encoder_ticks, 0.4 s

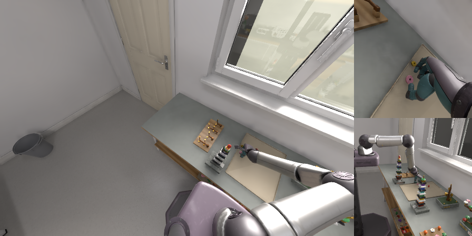R joints 34 83 36 93 25 -27 -70, 587 0 21, -1 0 -100, 99 10 -1, 21, tips 16 21 107, 17 72 108, 6 44 74, -10 40 66, -21 39 60. Torso joints 775. Base. Camera 2 198 933, 47 37 -80, 61 -79 0
2429,2996,2460,3108,2334,1738,1254,21,16,21,107,17,72,108,6,44,74,-10,40,66,-21,39,60,775,0,0,2048

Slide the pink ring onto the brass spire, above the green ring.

2433,3038,2464,3081,2308,1732,1251,21,16,21,107,17,72,108,6,44,74,-10,40,65,-21,39,60,775,0,0,2048
